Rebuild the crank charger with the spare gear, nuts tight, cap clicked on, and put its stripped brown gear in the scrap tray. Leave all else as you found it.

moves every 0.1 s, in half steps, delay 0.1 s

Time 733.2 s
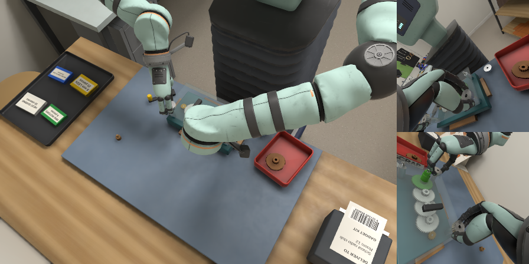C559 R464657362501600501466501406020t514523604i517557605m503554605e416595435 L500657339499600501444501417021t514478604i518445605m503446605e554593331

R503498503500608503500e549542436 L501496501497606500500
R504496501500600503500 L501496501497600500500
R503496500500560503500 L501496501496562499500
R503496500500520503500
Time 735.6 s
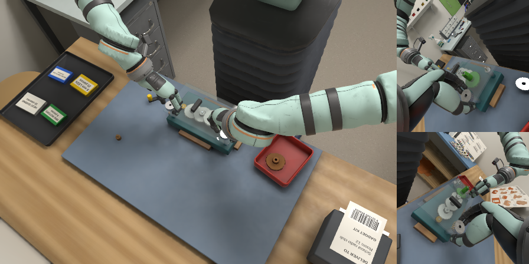C559 R464657362499600500589501455032t513517605i517561605m503562605e415587432 L500657339501600500576499435031t513482605i518439605m503439606e584590324

R503496503500410497500 L503498500499410501500
R503496503500412500500 L503496503500414503500
R501498501500416500500 L502496507500420503500e527528506
R501498501501416501500 L502496507499418501500e529576516
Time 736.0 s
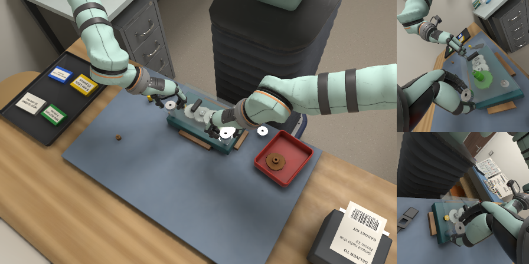C559 R464657362501600500598499520032t513517605i517561605m503562605e423592421 L500657339501600501600499494031t513482605i518439605m503439606e590587324

R501498501500408503500 L501496501499406501500
R501498501499398504500 L500496500499398501500
R501498501499394504500 L499498501497394500500
R499496501500394503500e559488446 L499496501497392500500
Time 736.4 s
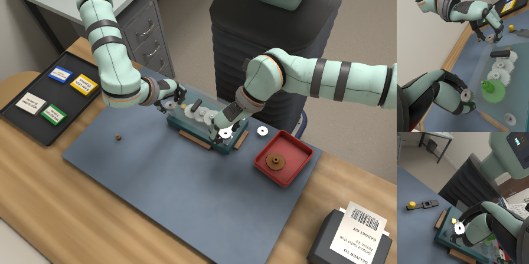C559 R465657362502600499557500582032t513517605i517561605m503562605e435592408 L500657339500600502577498564031t513482605i518439605m503439606e587602328

R497496503500394503500 L497496503496392499500
R499496501499406504500e537486469 L499496504496406499500
R499498501499446504500 L499496504496448499500
R500498503
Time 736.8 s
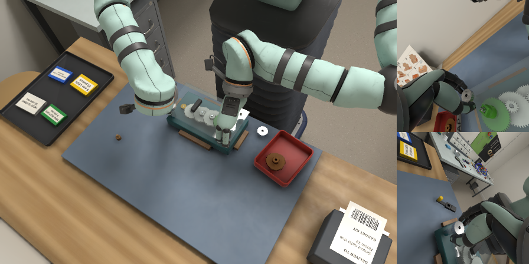C559 R464657362501600500497500600032t513517605i517561605m503562605e442590401 L500657339499600501523499597031t513482605i518439605m503439606e574610332

hold
hold
Rt500505500i501496500m501496500 Lt499496500i500503500m500505500
Rt500506500i501495500m501495500 Lt499495500i500504500m500506500
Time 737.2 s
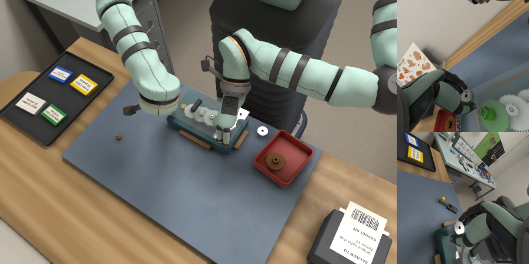C559 R464657362501600500497500600031t513518605i517560605m503561605e442589401 L500657339500600500522500597030t513482605i518439605m503439606e574610332

Rt500506500i500495500m500495500 Lt500495500i500504500
Rt500501500i500494500m500495500 Lt500499500i500504500m500506500
Ri500499500m500495500 Li500504500m500506500
R500496503500508500500m500497500 L500496503500508500500t501493499i499503500m501502499
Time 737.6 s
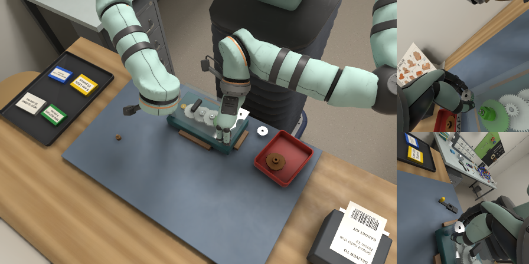C559 R464657362500600500497500600024t513520605i518556606m503556606e442589401 L500657339500600500523500597024t512480605i518443605m503445606e574610332

R500496503500546500500t500509498i500495499m500499499 L502498504500544500500t501486497i499506499m501503498
R500498503500586500500t501515496i499491497m500497498 L502498504500584500500t502481495i499509497m501505497
R500498503500602500500t502519495i499488497m500495498 L500498503500604500500t501484495i500510497
R500498503500606500500t503518495i499488496m500495498 L500498503500608500500t501483495i500512496m500508497e567444481
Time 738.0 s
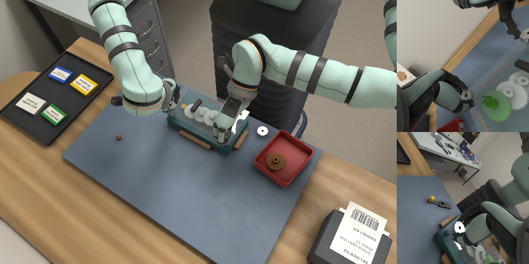C559 R464657362499600500558500582021t512522605i518556605m503555605e437590406 L500657339501600500576499565021t513477604i518443605m503445605e585605329

R500496503500608500500 L502498504501608501500
R500496503499606499500e440500561 L502498504501606501500
R499496504499596499500 L502498504501600501500
R499496504499588499500 L503496503503590500500e478434485
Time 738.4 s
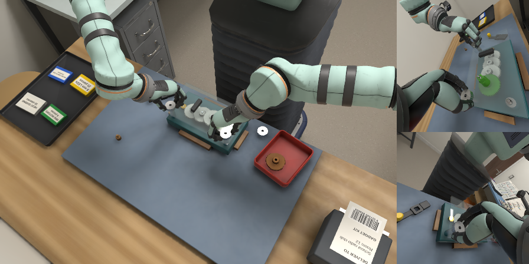C559 R464657362499600500598501518020t512522605i518556605m503555605e424590419 L500657339501600500600499492021t512477604i518443605m503445605e591591325

R500498503499588499500 L501496499501586501500e471470492
R500496503499592499500 L501498499500590500500
R500496503499592499500e470468546 L500496503501592501500
R499498501499584499500 L500496503503586500500
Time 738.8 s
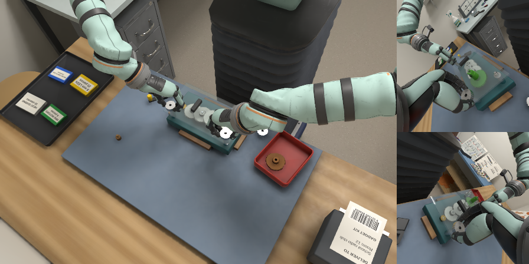C559 R464657362500600501591501458020t512523604i518556605m503555605e416585431 L500657339500600499578500437021t513477605i518443605m503445605e585590325

R499498501499576501500e494434500 L502496504501578501500
R499498504499570501500e502432489 L502496504500572500500
R502498507500562500500e496486507 L501496501499564499500
R503498506500556500500e488550530 L500496503499560499500
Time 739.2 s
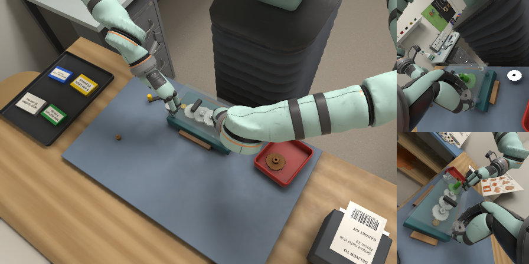C559 R464657362500600501551501414020t512523604i518556605m503555605e415575432 L500657339499600500527501404021t513477605i518443605m503445605e574594326

R502498504500560500500 L502496504499560499500t500487496i499509498m501505498
R502498504499576501500e499574521 L502496504499576499500t500486496
R502498504500594503500 L503496503499594499500t500484495i499510497m501506498
R500498503499606501500 L501496501499604499500t501482495i500511497
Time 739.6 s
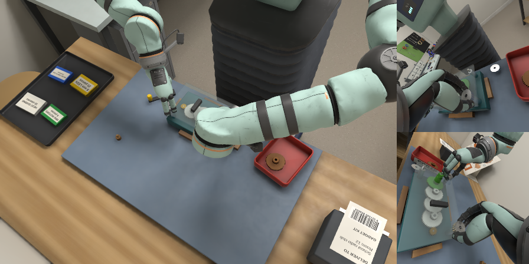C559 R464657362501600502501502400020t512524604i518557605m503556605e414590436 L500657339500600501475501403021t512478605i517444605m503445605e559594329

R500498503497608503500 L501496501497606500500
R500498503499606504500e545544438 L501496501497606500500
R501498501502604504500 L501496501499604499500
R501496501502570504500 L501496501499570499500
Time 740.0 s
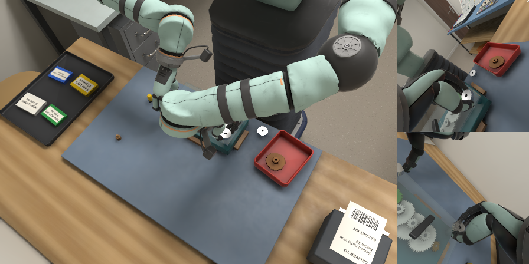C559 R464657362502600500424501435020t514523604i518557605m503555605e423600425 L500657339500600501410500457021t512478605i518444605m504445606e546593334

R501496501500526506500 L501496501497526500500
hold
hold
R500496503500500500500
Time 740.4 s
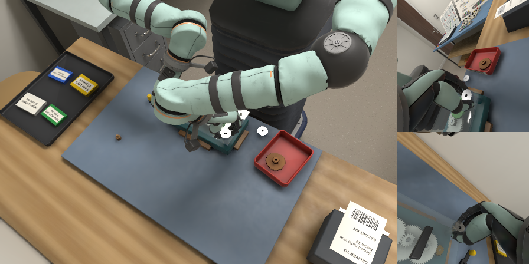C559 R464657362500600500420500440020t514523605i518557605m503555605e425601422 L500657339500600500408500462021t512478605i518444605m504445606e545593335

hold
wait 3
Rt500509498i499492498m501497499 Lt501489497i499506498m500504498
R500496503500494500500t500502500i500499500m500499500 L503496500500494500500t500498500i500501500m500501500
R500498503500456500500t500499500i500501500m500501500 L503496500500456500500t500501500i500499500m500499500
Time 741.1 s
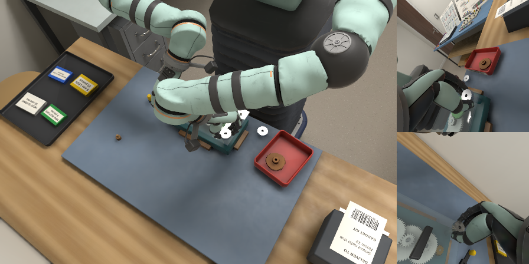C559 R464657362501600500424500435022t514522605i518557606m503555605e425601422 L500657339500600500410500456023t512479605i518443605m504444606e546592335

R500498503500414500500t500499500i500502500m500502500e458478557 L503496503500414500500t500501500i500499500m500499500
R500498503500396500500t500498500i500502500m500503500 L503496503500396500500t501502500i500498500m500498500
R501496501500390500500t500498500i500502500m500503500 L503496500500392500500t501502500i500497500m500497500
R504496501500390500500t500496500i500503500m500504500 L503498500500394500500t501504500i500495500m500495500e570504475
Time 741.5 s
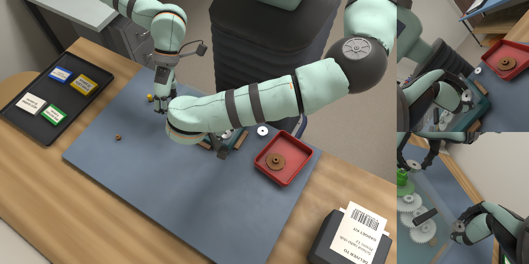C559 R464658362499600501492501400027t514520605i519560606m503558605e416594435 L500657339500600499468499405028t512481605i518441605m504442606e555593330

R503496503499394499500 L503498500501396501500t501502500i500497500
R501494501497410497500e491430495 L503496503501410501500i500499500
R501494501498426496500t499499500i500500499 L503496503501426501500
R497494500499434499500i500499500 L503498500501434501500
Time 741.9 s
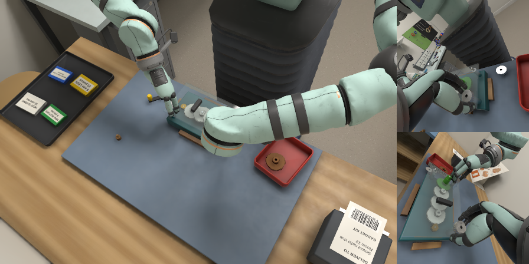C559 R465658363500600501549501413032t514517605i518562606m503561605e414580435 L500657339501600499525499403032t513483605i518438605m504439606e571594326

R497494497499434501500e507496484 L501498501500432503500
R500496497500428500500i499500500 L500498503500428503500
R503496503500422497500 L500496503501424501500e552480494
R503496503500416497500 L501496501500416500500
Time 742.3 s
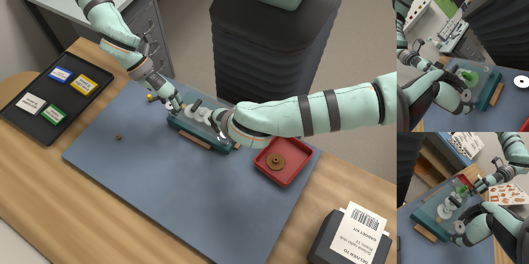C559 R464657362499600500591501458032t513517605i518561605m503561605e415584432 L500657338501600500578499437032t513483605i518439605m504439606e583591325

R501498501501410499500 L503498503499410501500
R503496500500410500500 L503498503500412503500
R504496501500416500500 L502496507501416501500e526516505
R503498503500416500500 L500496508501418501500e532572516
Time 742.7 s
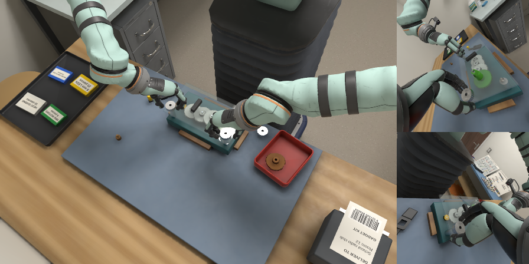C559 R464657362501600500599499516032t513517605i517562605m503561605e422591422 L500657339502600500600498490032t513483605i518439605m504439606e590587324

R501498501500408503500 L500496503499408501500
R501498501499398504500 L501496501497396503500
R500498503500394503500e566490433 L500496500497392503500i499500500
R499496501500394503500 L499496501497392500500
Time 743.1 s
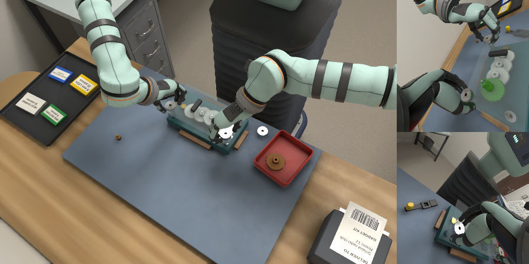C559 R465657362502600500560499580032t513517605i517562605m503561605e434591408 L500657338500600502579499561032t513483605i518439605m504439606e589602328

R499496501499394504500 L497496503496392499500
R499498501499400504500 L499496504496400499500
R499496501500438506500 L497494506496440499500
R500496503 L497496506497480500500
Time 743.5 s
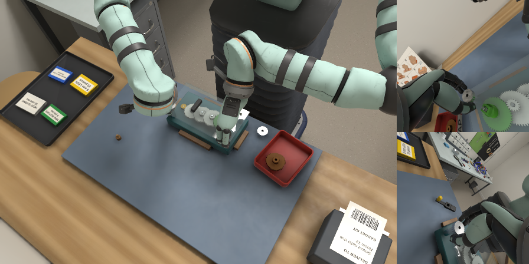C559 R464657362501600500497500600032t513517605i517562605m503561605e442590402 L500657339499600500523500597032t513483605i517439605m504439606e575612333

R500498503500496503500 L500496503499496499500
hold
hold
L500498503
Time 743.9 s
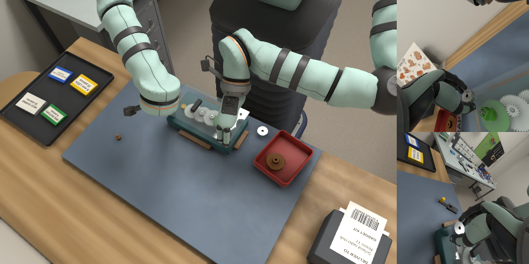C559 R464657362500600500496500600032t513517605i517562605m503561605e443590401 L500657339500600500522500598032t513483605i517439605m504439606e574612333

R500496503
hold
L500500506
hold
hold
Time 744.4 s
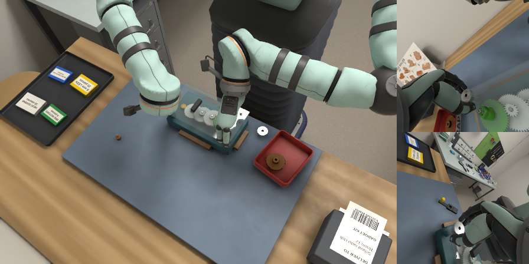C559 R464657362500600500496500600032t513517605i517562605m503561605e443590401 L500657339500600500522500598032t513483605i517439605m504439606e574613333

hold
Rt500506500i500495500m500495500 Lt500494500i500505500m500506500
hold
Rt500506500i500495500m500495500 Lt500494500i500506500m500506500
Rt500501499i500495500m500495500 Lt500494500i500501500m500507500
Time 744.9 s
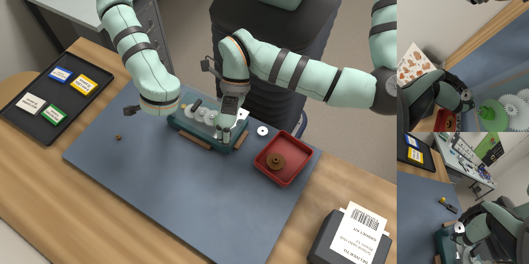C559 R464657362500600500496500600024t513520605i517557605m503556605e443590401 L500657339500600500522500598024t513479605i517442606m504443606e574613333

Ri500499500m500495500 Lt500494499i500504499m500503499
R500498503499508499500t500503499m500499500 L500496503500508500500t501485495i500510497m500505497
R500498503499546499500t500513497i500494498m500498498 L500498503500542500500t502478492i500515495m500507496
R501496501500586500500t502522494i500488496m501495497 L501498501500578500500t501483494i500512497m500507497e559464478
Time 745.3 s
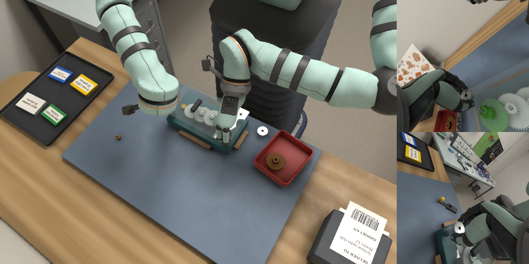C559 R464657362500600500512500599023t512520604i518556605m503555606e441590402 L500658339500600500535500593021t513477605i518443605m503444606e577611332

R501496501500604500500t503525492i500486495m501493497 L501496501500594500500t501481494i499513496m501508497
R500498503500606500500t504525491i499485495m501492497 L500496503501596501500t501479493i499515496m501509497
R499496504500608500500m500492497e441502554 L500496503501596501500t501477492i499516495
R499496504499608499500 L500496503500598500500t502475491i499516495m500510497
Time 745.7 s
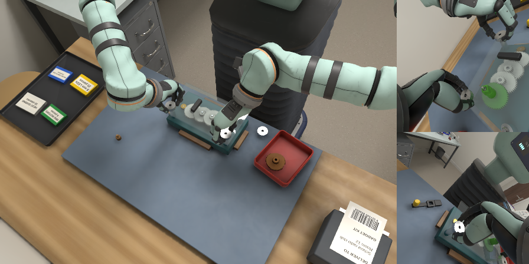C559 R464657362499600500580501560020t512523604i518556605m504555605e430591412 L500658339501600500588499547020t513477605i518444605m503445605e590601328

R499498504499604499500 L502496504500596500500
R499496504500604497500e447494571 L503496503501594501500
R499496504499602499500 L501496501501592501500
R500498506499602499500 L500496500501588501500
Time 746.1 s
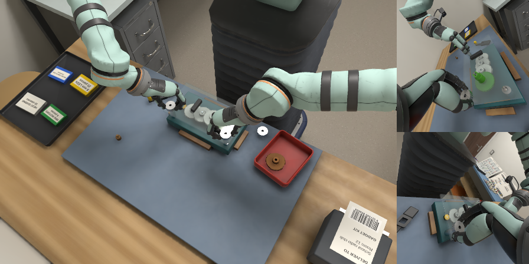C559 R464657361499600500599501486020t512523604i518556605m503555605e419589427 L500658339501600499597499476020t512476605i518444605m502445606e590589325

R500498506499594499500 L500496500501582501500
R500498503499582499500e485446519 L499496501501576501500
R500498503500576500500 L500496503501570499500
R503498506500570500500 L500496503501564499500
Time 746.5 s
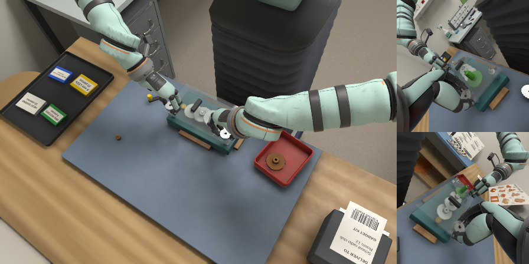C559 R464657362499600501569501428020t513523604i518557605m503554605e415577432 L500657339500600500568500426019t514477605i518444605m502446606e583593325

R504498507500562497500t503523492i499483494e492518520 L500496503500558500500
R503496506499560499500e487574540 L499496504499556499500
R503498506499572501500e497588533 L500496506499564499500t498476490i499517494
R502498504499590501500 L502496504499582499500
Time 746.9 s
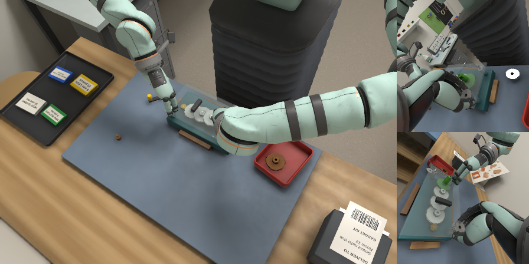C559 R464657362500600501525501403020t512523604i518557605m503555605e413587437 L499658339500600500527500404019t517477605i517444605m502447606e572594326

R503498503500604500500 L502496504499594499500
R503498503499608501500 L502496504500596500500
R503498503499606501500 L503496503500574500500t493476490m502507496
R503498503500608503500e550538432 L500496503499536499500
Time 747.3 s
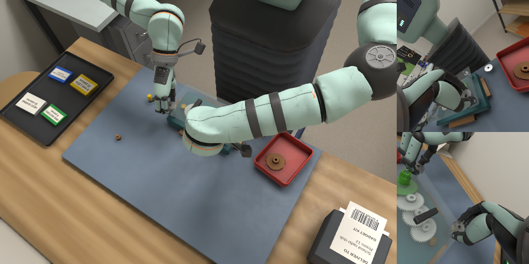C559 R464657362502600500439501421020t513523604i518556605m503554605e420600431 L500658339499600501461501408017t521475604i516445605m502447605e557594330

R501496501500582503500 Lt489477491m502508496
R503496500500536503500 L500496503497502500500
R501496501501510501500t505524491 L499494504497502500500t487477491
R500496503501502501500
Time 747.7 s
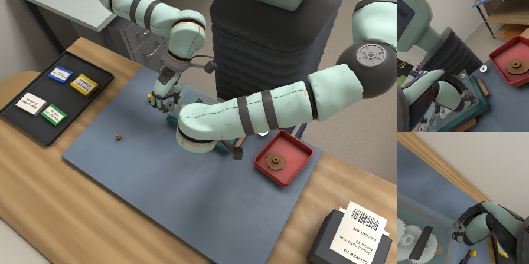C559 R464657362501600499420500440020t512523604i518556605m503554605e425603423 L500658339499600501459500409017t521475604i516446605m503446605e556594330

Lt486477490i501514495
hold
L500498503500500500500
hold
